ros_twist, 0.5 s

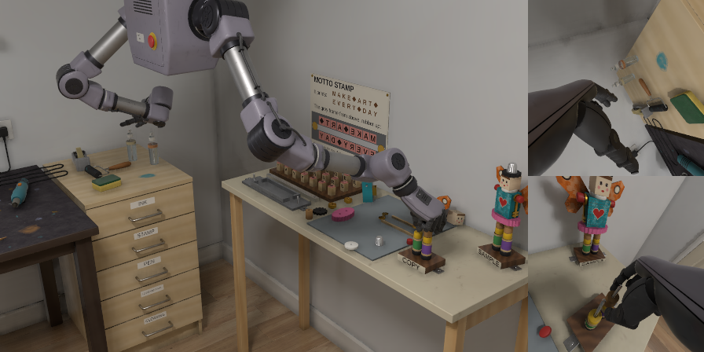R 394 -629 910, 21 16 -97, 43 -90 -5, 16, tips 15 25 124, 22 68 126, 5 45 64, -12 42 57, -28 40 52. L 23 484 1012, -69 59 -42, -71 -66 24, 96, tips 15 12 123, 26 -105 124, 5 -106 125, -16 -106 122, -40 -102 103. Base. Camera -752 -1592 1643, 51 78 -37, 83 -56 -3

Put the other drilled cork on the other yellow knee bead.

right_twist: {linear: {x: -0.007, y: 0.068, z: 0.127}, angular: {x: 0.00, y: -0.02, z: 0.20}}
right_gripper: {position: 0.022}
right_thumb: {thumb_x: 0.000, thumb_y: -0.002, thumb_z: 0.000}
right_index: {index_x: 0.000, index_y: 0.000, index_z: 0.000}
right_middle: {middle_x: 0.000, middle_y: -0.001, middle_z: 0.012}
right_ring: {ring_x: 0.000, ring_y: -0.001, ring_z: 0.010}
right_little: {little_x: 0.001, little_y: -0.003, little_z: 0.010}
left_twist: {linear: {x: 0.000, y: 0.000, z: 0.000}, angular: {x: 0.00, y: 0.00, z: 0.00}}
left_gripper: {position: 0.096}
left_thumb: {thumb_x: 0.000, thumb_y: 0.000, thumb_z: 0.000}
left_index: {index_x: 0.000, index_y: 0.000, index_z: 0.000}
left_middle: {middle_x: 0.000, middle_y: 0.000, middle_z: 0.000}
left_ring: {ring_x: 0.000, ring_y: 0.000, ring_z: 0.000}
left_little: {little_x: 0.000, little_y: 0.000, little_z: 0.000}
cmd_vel: {linear: {x: 0.000, y: 0.000}, angular: {z: 0.000}}
